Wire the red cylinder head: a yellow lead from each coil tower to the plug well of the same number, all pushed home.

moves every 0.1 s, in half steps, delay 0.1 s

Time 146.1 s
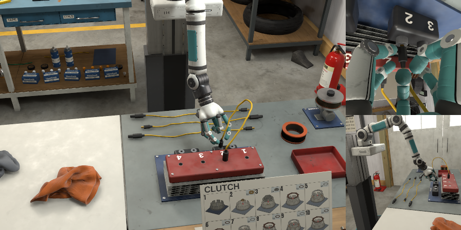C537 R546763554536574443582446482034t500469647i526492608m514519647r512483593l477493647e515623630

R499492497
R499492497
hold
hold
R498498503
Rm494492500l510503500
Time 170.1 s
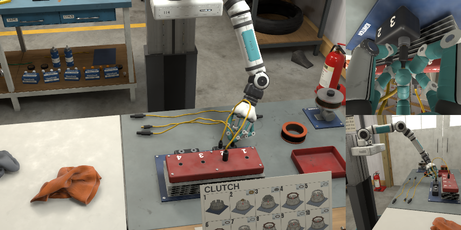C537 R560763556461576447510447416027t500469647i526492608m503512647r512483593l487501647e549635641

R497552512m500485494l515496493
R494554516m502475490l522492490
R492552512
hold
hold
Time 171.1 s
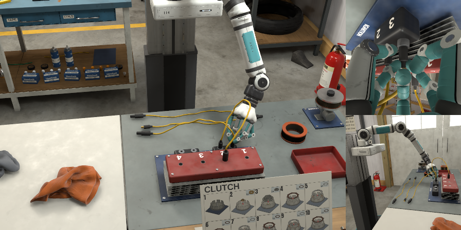C537 R560764555461575447511446416025t500469647i526492608m507508647r512483593l491496647e549637641

Rl516502490
Rm494485491l516503490
Rm495484491l516502490
Rm495483490l516501490
Rl517501490
Rm506509501l490497501
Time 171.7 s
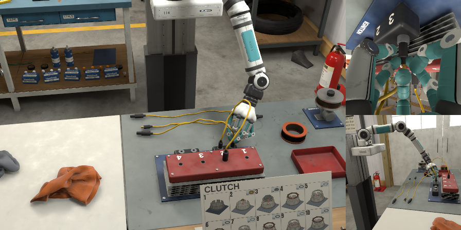C537 R560763554461576448510447416026t500469647i526492608m511503647r512483593l494491646e548635640

Rm505510501l489499501
Rm504510501l489500501
Rm505510500l489499500
Rm503510500l491500500
Rm501507499l494501500
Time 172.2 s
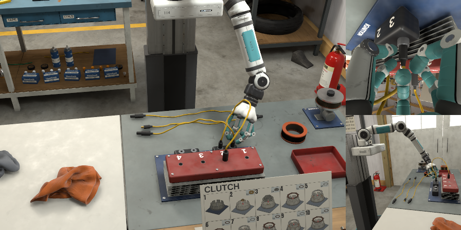C537 R560763555461576448511448415032t500469647i526492608m516513647r512483593l482490646e548635641

Rm499504500
Rm498502500l498502500
hold
hold
R508492520500498500500
R520486542503496502500
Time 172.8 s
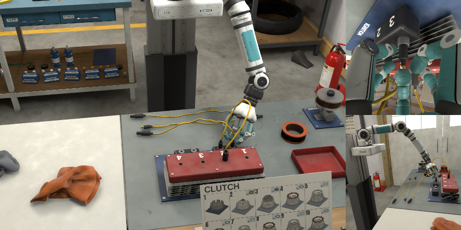C537 R560763555461576448510448415035t500469647i526492608m515520647r512483593l477492646e548635640

R526470565508490510500
R522456582513484520500
R504442589519478529500
R480434585527472535500
R460434572531470537500
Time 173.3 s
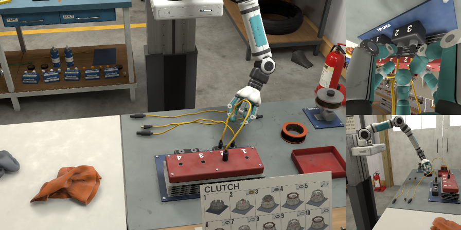C537 R564752575456575451532461413035t500469647i526492608m515520647r512483593l477492646e554623648

R446442560532472535500
R436452549534472535500
R427460541536472533500
R423470533537472534500
R420478526538472533500
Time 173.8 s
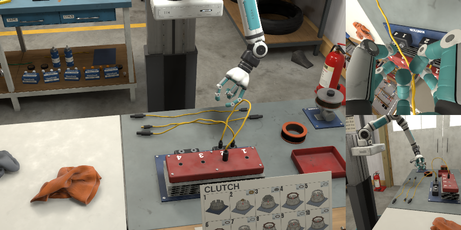C537 R548739589445573459562503421035t500469647i526492608m515520647r512483593l477492646e550606654

R418490522539472528500
R417498517540474527500
R416508514542474528500
R416516511543474526500
R413526507545474523500
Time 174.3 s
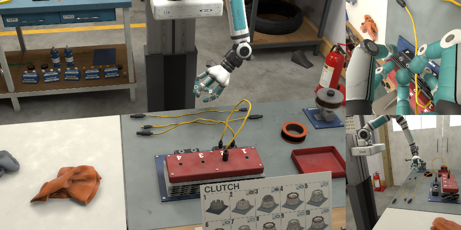C537 R526738594435570471573547450035t500469647i526492608m515520647r512483593l477492646e542602651

R414534503544474520500
R416542500546474518500
R416550500546474518500
R418558496547476517500
R420566495549476513500
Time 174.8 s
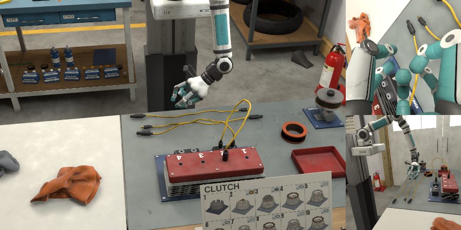C537 R503750595428567484569573495035t500469647i526492608m515520647r512483593l477492646e533611640

R421574493548476510500
R425580491548476508500
R433578492546478507500
R444572494543480504500
R460558495534484503500
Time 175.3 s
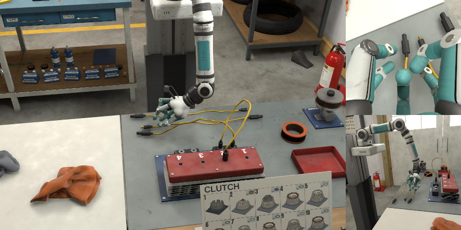C537 R483771592424565499558570542035t500469647i526492608m515520647r512483593l477492646e522633629

R475538498525488502500
R487518501513492499500
hold
hold
hold
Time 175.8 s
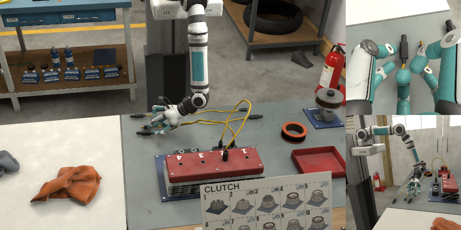C537 R478778592423564503554562557035t500469647i526492608m515520647r512483593l477492646e518643627

hold
R486510503
R473522504499500502500
R469528503
R470526502
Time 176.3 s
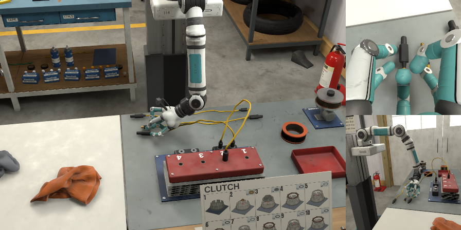C537 R475782592423563503554563556035t500469647i526492608m515520647r512483593l477492646e517646626

R474520502
R483514503
R492506502
hold
hold
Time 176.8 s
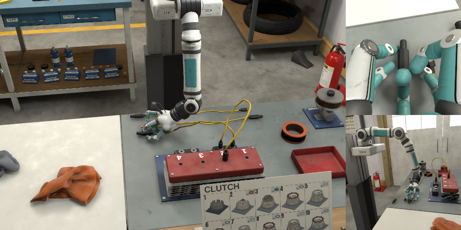C537 R471786592423563503554563556035t500469647i526492608m515520647r512483593l477492646e513651626

hold
Rm493491500l510504500
hold
Rl510504500
Rm494491499l510503499
Rm493492499l510503499
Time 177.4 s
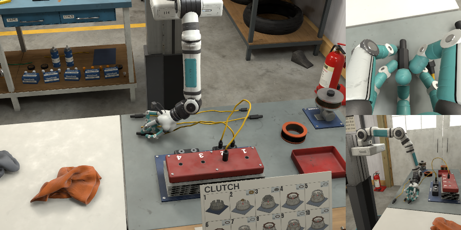C537 R471786592423563503554563556030t500469647i526492608m511514648r512483593l483494648e513651626

Rl510504499
Rm491492497
Rm488490495l512508496
hold
Rl512508494
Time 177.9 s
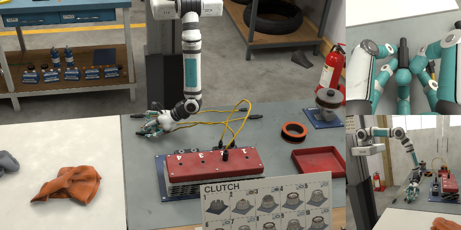C537 R471786592423563503554563556029t500469647i526492608m511512652r512483593l485493652e513650626

hold
hold
R497484498497498498500
R499464490492498494500
R505444470481498485500
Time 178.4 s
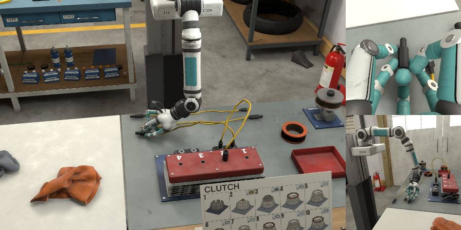C537 R471785592423564502554563556029t500469647i526492608m511513652r512483593l485493652e513649626

R510432452472498477500
R516424436467498471500
R521424425467498466500
R523426419471502461500
R525430416474504459500
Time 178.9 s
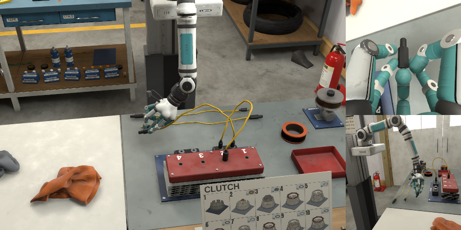C537 R476765574442579481569560539030t500469647i526492608m511513652r512483593l485494652e509625628

R530432415480506458500
R535436415484506458500
R533442421488508463500
R532450430492508468500
R536454435494510470500
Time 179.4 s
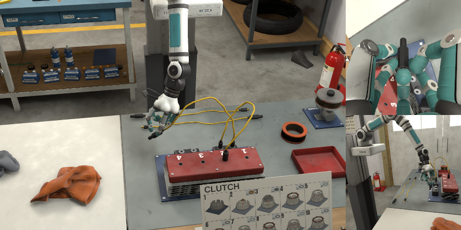C537 R486749551472591470589536526029t500469647i526492608m511513652r512483593l485494652e502611633

R542454437493512467500
R552454436490516465500
R563456434488518461500
R564468447486516460500
R558480464485514461500
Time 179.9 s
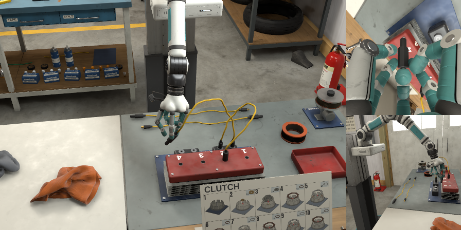C537 R499738534495593465599510513029t500469647i526492608m510512652r512483593l484494652e501611633

R548490479487512465500
R541496489490508467500
R535502494493506467500
R534508496494506465500
R535512494498504463500
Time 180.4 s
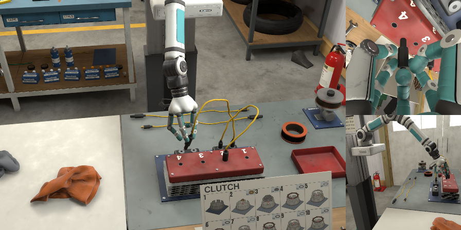C537 R514736527522586455597476503029t500469647i526492608m510512652r512483593l484493652e500613632

R537516491501504462500
R531520489502502465500
R525518488502500472500
R514510493502500482500
R506502499
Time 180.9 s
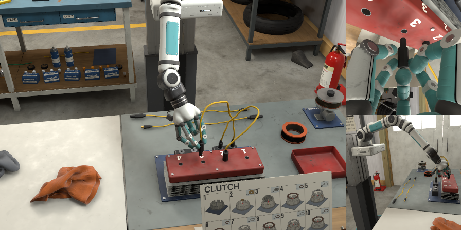C537 R523741524545577455586449500029t500469647i526492608m510512652r512483593l484493652e497623628

hold
hold
R499500502
R501510498501500503500
R505520496504500505500
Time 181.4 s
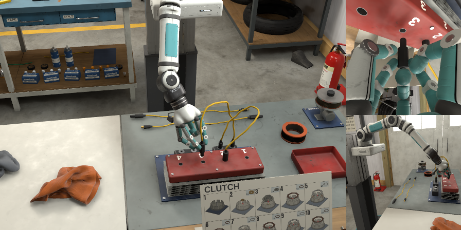C537 R524741524546576455585448499029t500469647i526492608m510512652r512483593l484493652e496625628

R505520496504500505500
R504514498502500504500
R502506501
hold
hold
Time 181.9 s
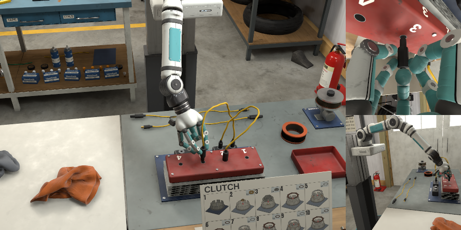C537 R525746522544579457587451498029t500469647i526492608m510512652r512483593l484493652e498629627

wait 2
R499500502
R499504502
R502508501
R503508499
R500506500
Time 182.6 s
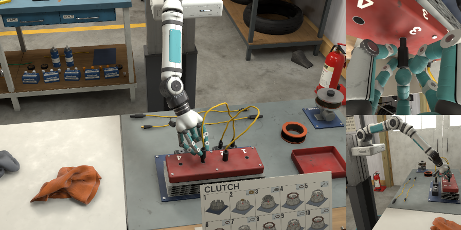C537 R525747522544579457587451498029t500469647i526492608m510512652r512483593l484493652e498630626

R498506503
hold
R498500503
hold
hold
R497500505
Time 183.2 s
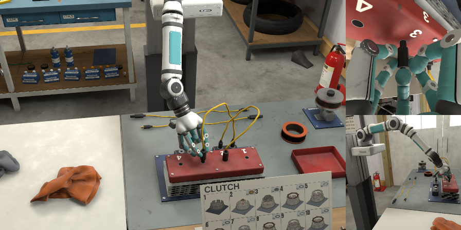C537 R525749522544579457587451498029t500469647i526492608m510512652r512483593l484493652e498632626

R496504507
R496508507
R497510505
R498510503
R499512504
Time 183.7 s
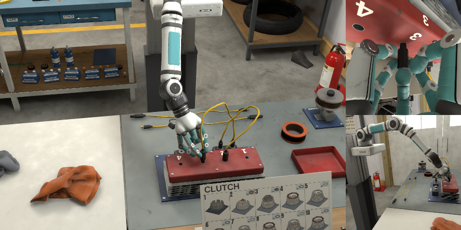C537 R524750523544579457587451499029t500469647i526492608m509514652r512483593l482495652e498632626

R501512503
R501512503
R502512504
hold
hold
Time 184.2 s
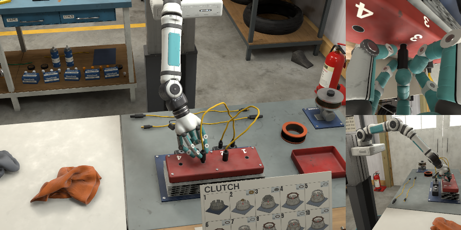C537 R524750523544578457587450499030t500469647i526492608m507515652r512483593l481496652e498633626

hold
R502502504
R505496503
R503494502
R499496504
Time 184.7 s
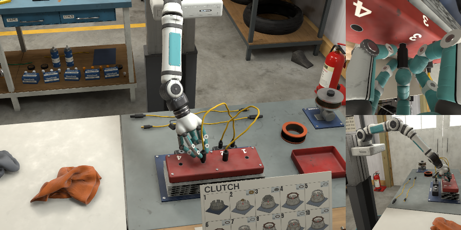C537 R525750522544579457587451498029t500469647i526492608m509513652r512483593l482494652e498633626

R498500506
R498504506
R498506506
R498508506
R499510504
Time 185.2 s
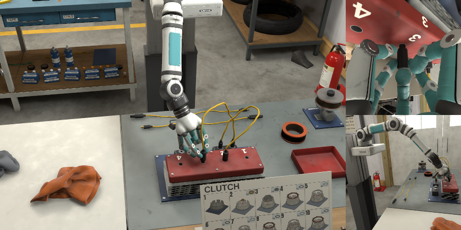C537 R525751523544579457587451499029t500469647i526492608m509513652r512483593l482495652e498633626

R501512503
hold
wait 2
Rm502503499l498498499
Rm507508501l491493500
R501506503m508508501l491491500
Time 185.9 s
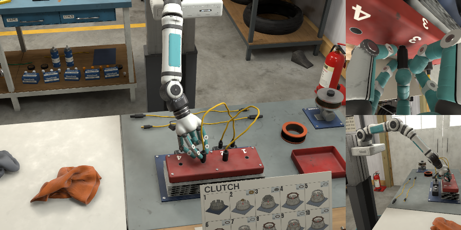C537 R525752523544579457587451499029t500469647i526492608m509514652r512483593l481496652e498634626

Rm508508500l492491500
Rm504504499l490497499
Rm501502498l497502498
Rm499499497l502505497
Rm498498497l507504495
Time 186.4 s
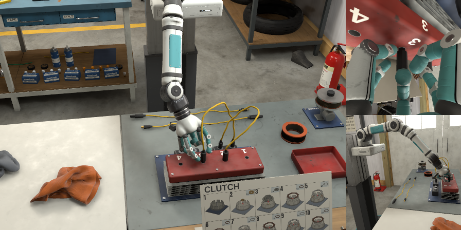C537 R525753523544579457587451498037t500469647i526492608m517522651r512483593l470488651e498634626

Rm498498496l506503496
hold
hold
R502476497498500496500
R504458491494500494500
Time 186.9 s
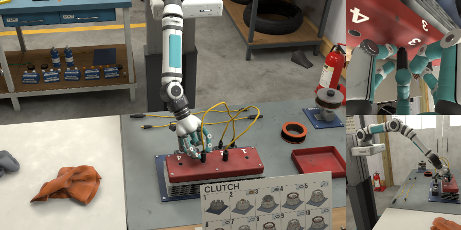C537 R525753523544579457587451498035t500469647i526492608m514520647r512483593l476492646e498634626

R502468494496500495500
R500488500
hold
hold
hold
Rm494491500l510503500
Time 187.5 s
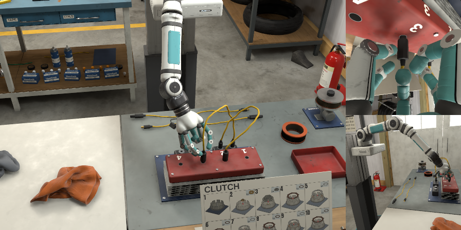C537 R526747521546577455585448500035t500469647i526492608m514520647r512483593l476492646e498631626

hold
Rm494491500l510503500
Rm492490497l511504498
Rm493491497l511504497
hold
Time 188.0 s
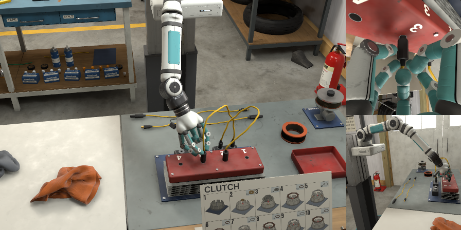C537 R526747521546577455585448500026t500469647i526492608m506509646r512483593l488496647e498631626

Rm494492496l514505494
Rm491488493l515506493
Rm489485490
Rm487484487
Rm485484485
hold
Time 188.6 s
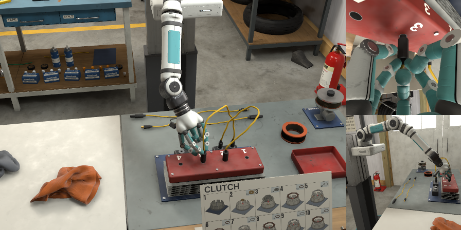C537 R526747521546577455585448500024t500469647i526492608m506506647r512483593l491495648e498631626

R499504504
R497516508
R495532511
R493546514m497496496
R494556516m498490493
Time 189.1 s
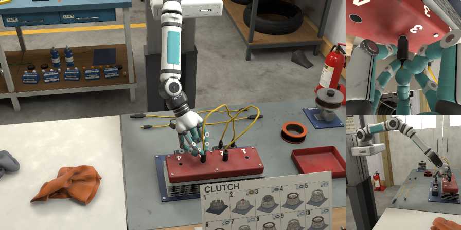C537 R525748522547576455585448500025t500469647i526492608m503509647r512483593l487498649e497632626

R496566514m501482491
R497574515m500473486
R499566512m500474487
hold
hold
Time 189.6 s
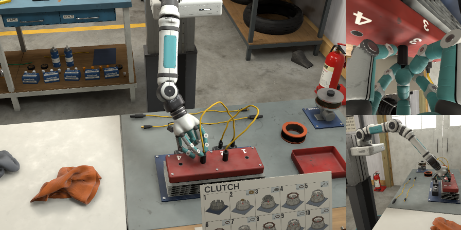C537 R524752524548574453584446502031t500469647i526492608m498519646r512483593l482506650e496636625

hold
hold
R508536503
R511516498
R512500493
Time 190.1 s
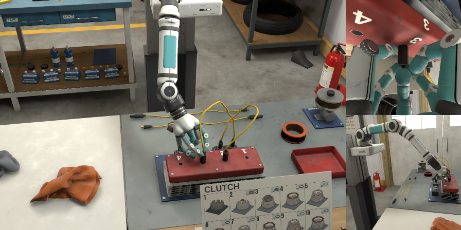C537 R524751523548574453584446501030t500469647i526492608m501517646r512483593l484503649e496636625

R510488492
R505492496
R501496503l512509492
Rm493482487l510512492
Rm494482487l511512492
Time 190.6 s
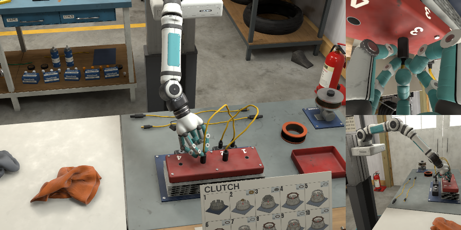C537 R526749521547576455585448499025t500469647i526492608m508505645r512483593l492494648e498633626

Rm495482487l511511492
Rm496484489l511510492
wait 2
Rm504504500l492498500
Rm506509501l490497501
Rm506509501l490497501
Rm504510500l490497500
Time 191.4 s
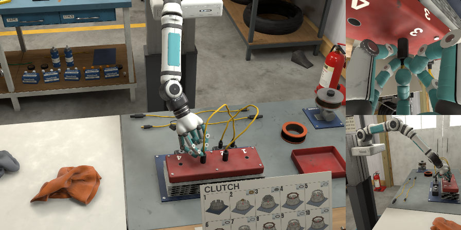C537 R526749521546577455585448499026t500469647i526492608m511503642r512483593l488493648e498633626

Rm505512502l492499499
Rm502510503l495500499
Rm501507504l497501499
Rm499503502
hold
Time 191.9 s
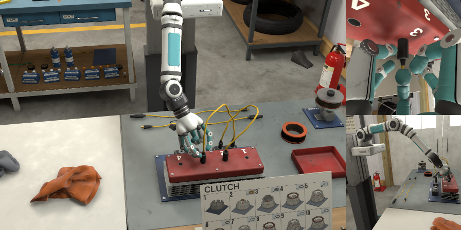C537 R526749521546577455585448500035t500469647i526492608m516519645r512483593l477491647e498633626

hold
R483494518
R466488537501500503500
R444478559503496509500
R433474576505492518500
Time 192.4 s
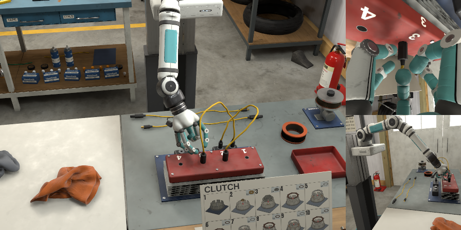C537 R521748526545578456586450500035t500469647i526492608m515519646r512483593l477492647e496629627

R431468589507488526500
R434466596511486531500
R439468599513482538500
R445474598516482542500
R455482586514484540500
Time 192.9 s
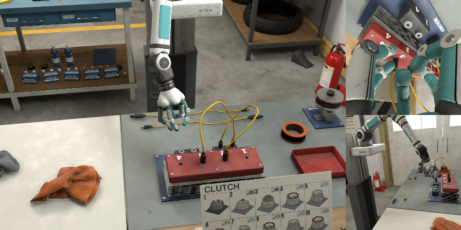C537 R503740551526591468596475508035t500469647i526492608m515519646r512483593l477492647e492606635

R466490573513484538500
R473498566513484535500
R476502558511486534500
R478506555510486533500
R482512553511486531500
